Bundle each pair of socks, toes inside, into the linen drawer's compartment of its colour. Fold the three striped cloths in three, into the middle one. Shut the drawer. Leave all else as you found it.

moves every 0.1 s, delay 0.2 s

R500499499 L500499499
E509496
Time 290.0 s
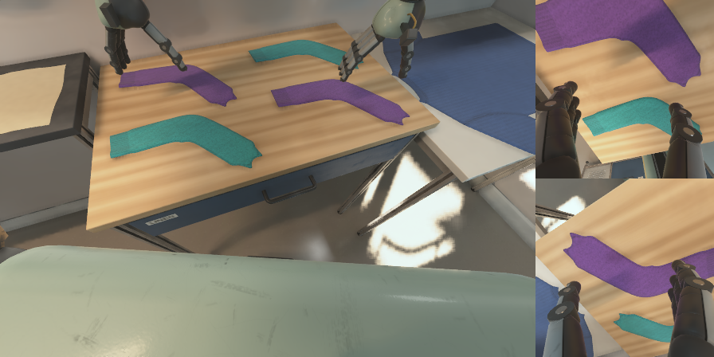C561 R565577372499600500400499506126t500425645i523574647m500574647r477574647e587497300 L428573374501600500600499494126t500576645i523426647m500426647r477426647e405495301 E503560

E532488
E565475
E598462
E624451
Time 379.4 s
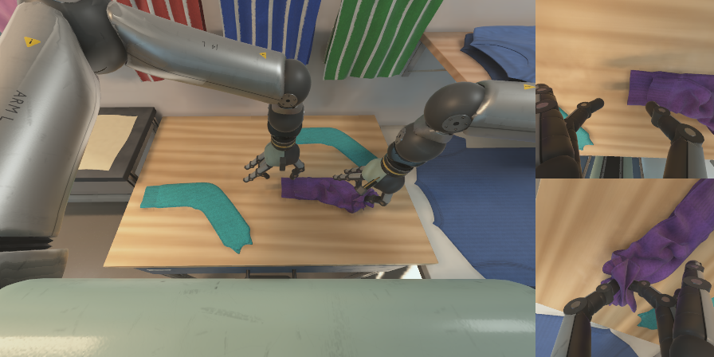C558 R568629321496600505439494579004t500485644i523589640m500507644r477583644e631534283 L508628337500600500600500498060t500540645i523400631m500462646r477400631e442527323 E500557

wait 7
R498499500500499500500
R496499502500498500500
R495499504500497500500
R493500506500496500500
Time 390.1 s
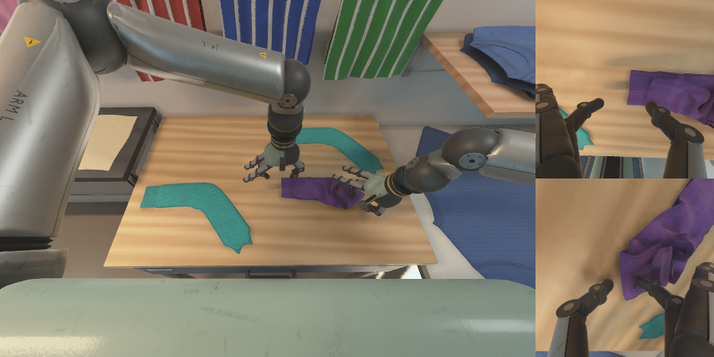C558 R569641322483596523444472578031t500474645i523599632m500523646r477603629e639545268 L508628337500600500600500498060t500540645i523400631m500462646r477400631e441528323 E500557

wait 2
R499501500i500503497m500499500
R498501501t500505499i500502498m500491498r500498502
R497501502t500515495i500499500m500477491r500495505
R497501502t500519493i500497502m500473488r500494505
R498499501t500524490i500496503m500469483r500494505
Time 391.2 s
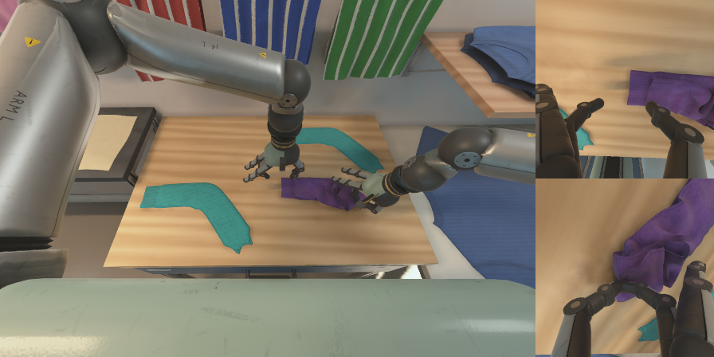C558 R569642324483596523444472578000t500491640i523590639m500501639r477595636e638545270 L508628337500600500600500498060t500540645i523400631m500462646r477400631e441527323 E500557

Rt500509497m500489496
Rt500508497m500492497r500497502
R499499499t500508497i500502499r500497502
Rt500511495m500487494
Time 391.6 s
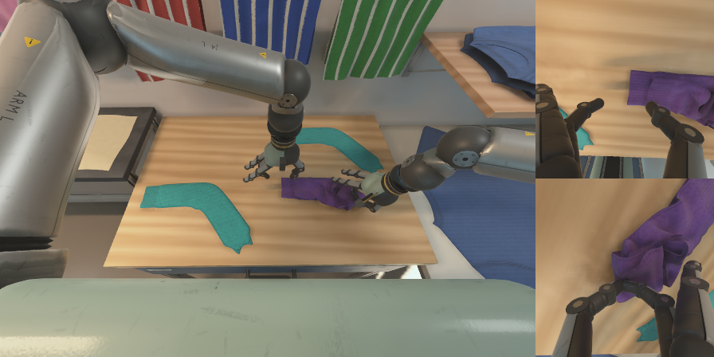C558 R568642324483596523444472578000t500490642i523587641m500502641r477589640e638545270 L508628337500600500600500498060t500540645i523400631m500462646r477400631e442528323 E500557

Rt500516492m500481489r500499500
Rt500520490i500503498m500476485
Rt500523487m500471480r500499500
Rt500524486m500470479r500496502
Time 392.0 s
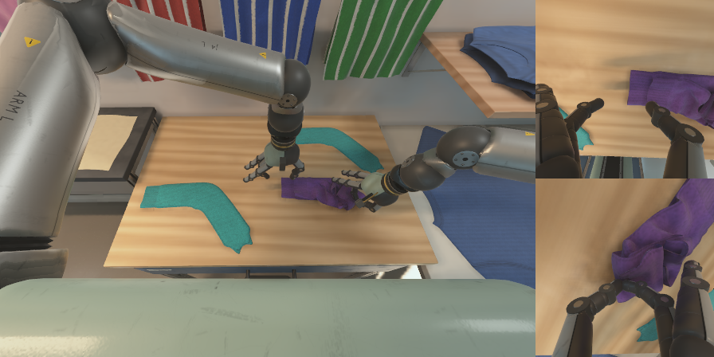C558 R568642324483596523444472578000t500490642i523588641m500502642r477586642e638545270 L508628337500600500600500498060t500540645i523400631m500462646r477400631e441528323 E500557

Rr500495503
Ri500501499r500495502
Rt500524486
Rm500470478r500498501
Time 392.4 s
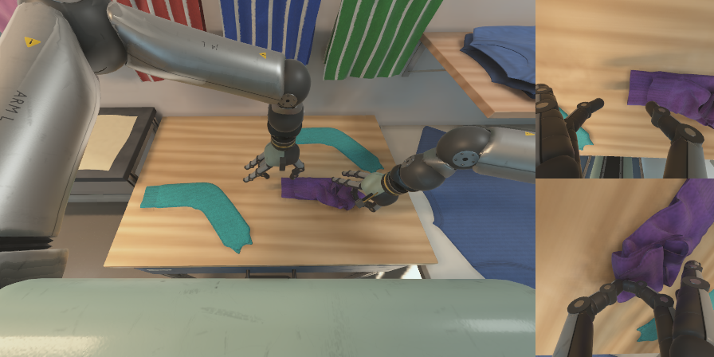C558 R568642324483596523444472578000t500491642i523588641m500502641r477582644e638545270 L508628337500600500600500498060t500540645i523400631m500462646r477400631e441528323 E500557

Rr500497501
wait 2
R499497499m500469478
R498495500
R498493500
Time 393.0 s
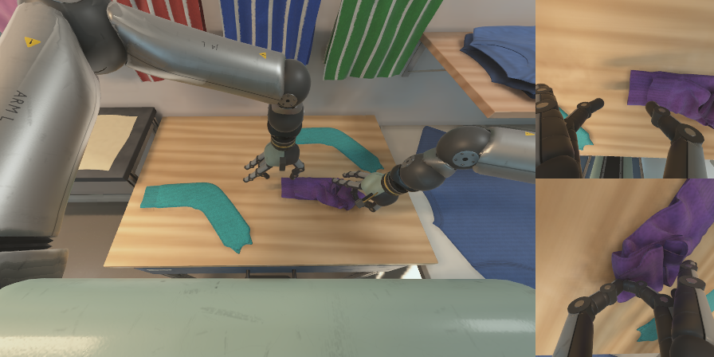C558 R568642324483596523444472578000t500491643i523585643m500502641r477577645e638545270 L508628337500600500600500498060t500540645i523400631m500462646r477400631e441528323 E500557

R498491501
R498490501
R497490501
R496490501500498500500
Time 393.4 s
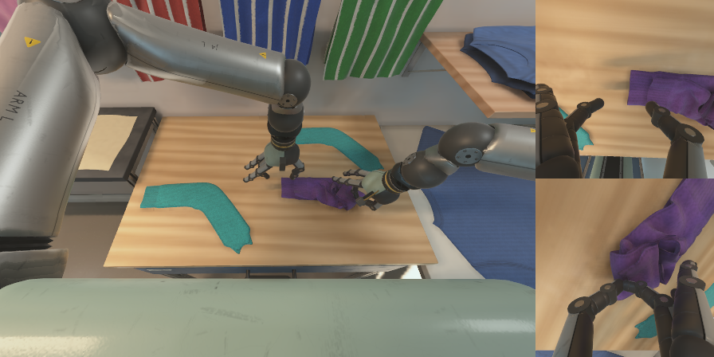C558 R568639324483596523444471578000t500491643i523585643m500502642r477577645e638544270 L508628337500600500600500498060t500540645i523400631m500462646r477400631e442528323 E500557

R496491501499496499500t500496502i500518486m500508505r500525484
R496492502498495498500t500500502m500504505
R495492503497494497500m500503504r500521486
R495492502497494497500t500503501m500499502
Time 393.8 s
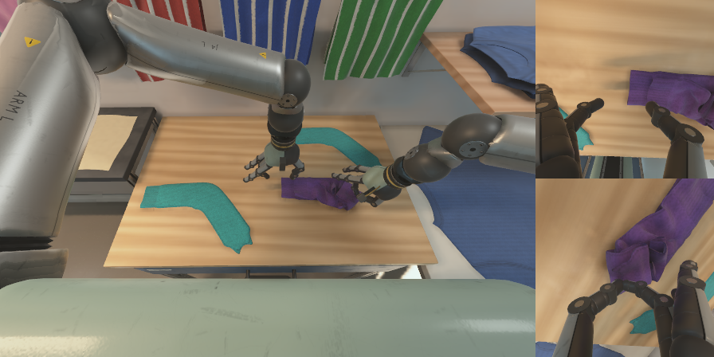C558 R567635325483596522440473576000t500490644i523591639m500504644r477589639e637542273 L508628337500600500600500498060t500540645i523400631m500462646r477400631e441528323 E500557

R494492501498494498500t500504500
R494493501498494498500t500504498i500505496m500493497
Rt500516492i500502498m500475486r500495504
Ri500495504m500476487r500494505
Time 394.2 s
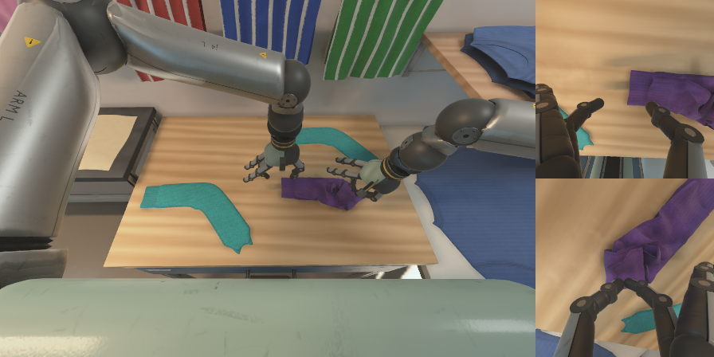C558 R565632326485597516433478571000t500491645i523598633m500506647r477603629e634539278 L508628337500600500600500498060t500540645i523400631m500462646r477400631e442527322 E500557

Rt500508497i500491507m500487494r500494505
R500499499t500502499i500491507m500496498r500494505
R501498500t500501499i500498501m500497498r500494505 L499499499500498500500
R503496502499501499500t500501499i500501499m500497498r500495503 L500499499500495500500t500499500m500501500
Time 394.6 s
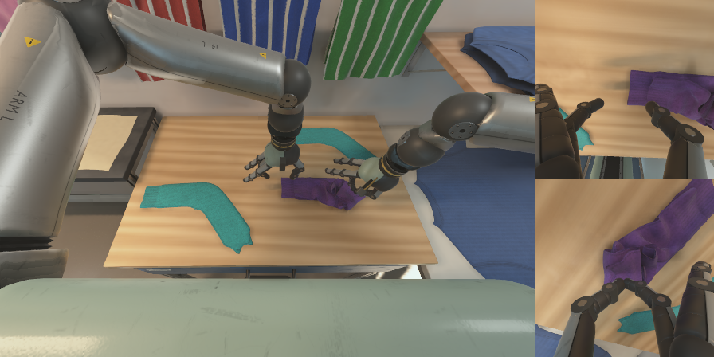C558 R564631326485598515431479570000t500492645i523592638m500504646r477597634e634539278 L508628337500600500600500498060t500540645i523400631m500462646r477400631e442528323 E500557

R507494504498501498500t500499499i500507495m500500499r500501499 L500500499500492500500
R510492505497501497500t500497500i500510493m500504500r500508494 L500500499500490500500i500498498r500498498
R513490507496502496500t500493500i500509493m500509500r500510492 L501500499500487500500t500496500i500499499m500507500r500499499
R515490509496502496500t500496501m500506501r500507494 L501500499500484500500t500499500i500497498m500500501r500498498
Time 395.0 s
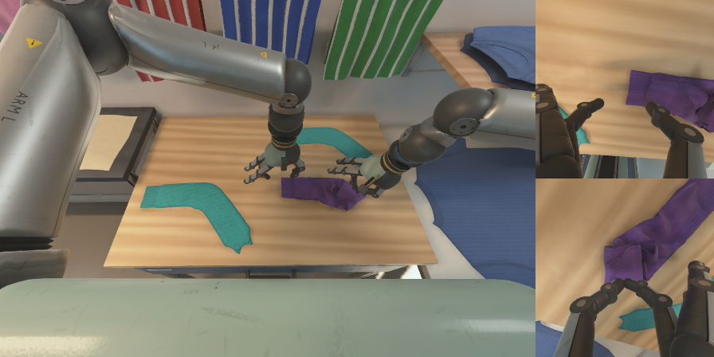C558 R567630328487598513432482571000t500490644i523594637m500506646r477593636e634537279 L508628337500600500600500507059t500539645i523400631m500462646r477400631e442529323 E500557

R515491509496502496500t500495501i500504496m500507501 L501500499500484500500t500495500i500498498m500506500r500498498
R515491509496502496500t500497500i500503497m500503500 L501500499501484500500t500499500i500497497m500499500r500496496
R515492510496502496500t500494500i500503497m500506500 L501501498501484500500r500496496e505497499
R515493510495502496500t500498500m500502500 L501501498500484500500r500497498e506493498
